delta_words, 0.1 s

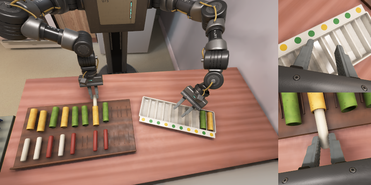R -171 689 351, 9 87 -48, -98 0 -19, 18. L 262 616 255, -45 82 -36, -63 0 78, 41. Base. Camera 725, 9 87 49, 99 -10 0

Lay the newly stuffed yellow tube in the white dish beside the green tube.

R right 5 near 27 tipaway 0 close 3 L left 37 up 5 away 3 cw 10 B500500500
